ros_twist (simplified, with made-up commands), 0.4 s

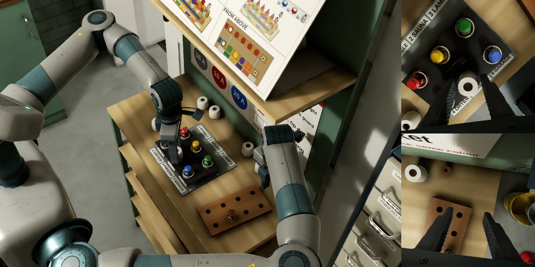R 627 -245 91, 9 0 -100, -5 -100 0, 56. L 496 53 68, 4 -4 -100, -66 -75 0, 47. Base. Camera 54 -696 1202, 37 52 -77, 81 -59 -1

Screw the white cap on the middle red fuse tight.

right_twist: {linear: {x: 0.000, y: 0.000, z: 0.000}, angular: {x: 0.00, y: 0.00, z: 0.00}}
right_gripper: {position: 0.056}
left_twist: {linear: {x: -0.001, y: 0.000, z: 0.001}, angular: {x: -0.01, y: 0.02, z: 0.70}}
left_gripper: {position: 0.047}
cmd_vel: {linear: {x: 0.000, y: 0.000}, angular: {z: 0.000}}
